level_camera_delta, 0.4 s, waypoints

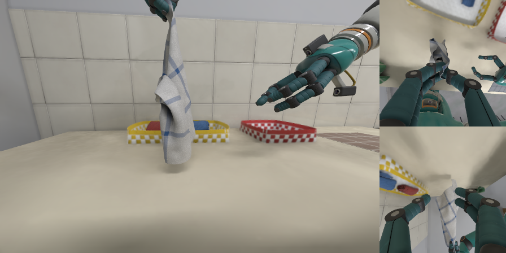R 170 2 274, -78 62 6, -8 -1 -100, 46, tips 0 -32 146, 12 31 147, -12 31 147. L -43 -162 267, 15 99 6, 95 -16 26, 0, tips 0 4 146, 12 -2 146, -12 -5 147. Base. Head -3 12. Camera 935, 0 21 98, 100 0 0

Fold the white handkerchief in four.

R492502497501500503501t500500500i500500500m500500500 L501499501505533503500t500486493i500510495m500512494 B500500500
